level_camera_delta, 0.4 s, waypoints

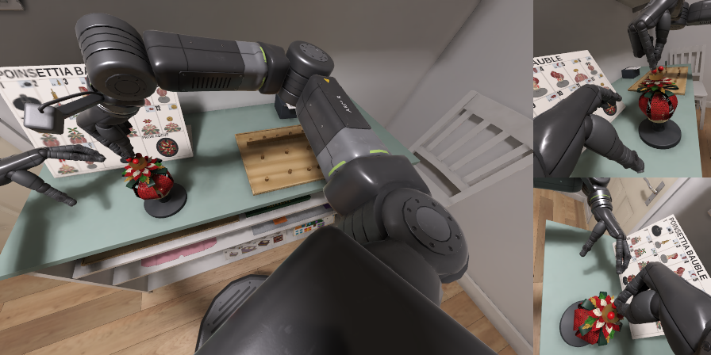R -286 300 271, -2 100 0, -95 -2 31, 0, tips 9 42 124, 17 47 124, 7 45 66, -10 42 58, -22 41 53. L -410 374 250, 66 74 8, -40 44 -80, 96, tips 15 12 123, 21 -106 124, 4 -106 125, -13 -107 122, -28 -104 102. Base. Head -43 49. Camera 1305, 6 80 60, 100 -7 0

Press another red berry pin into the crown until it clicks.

R502504500500500499500t506508498i501494497m500499502r500500501l501499502 L499500501 B500500500
